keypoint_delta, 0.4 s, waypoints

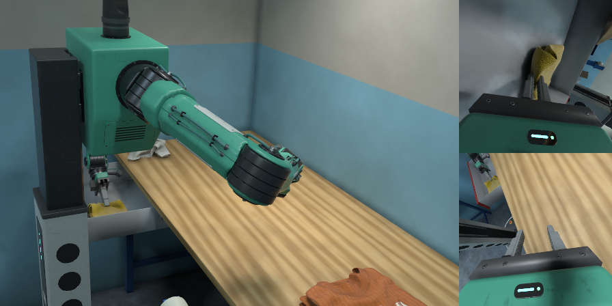R 119 688 1372, -29 77 56, 96 22 20, 50. L -430 999 1862, 37 59 -72, 27 -81 -52, 9. Base. Camera 1696, 2 37 93, 100 -6 0

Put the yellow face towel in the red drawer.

R500500499 L500500500506484490495516510 B500500500
